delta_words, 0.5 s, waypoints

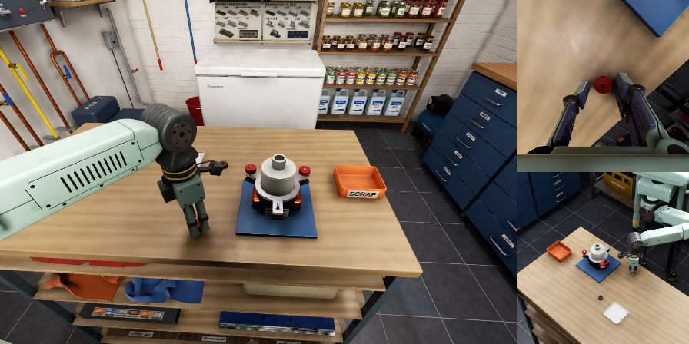R -150 443 346, 0 100 0, 55 0 -83, 42. Base. Camera 474, 0 65 76, 100 0 0

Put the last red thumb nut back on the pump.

R down 9 ccw 1 close 25 B501500500
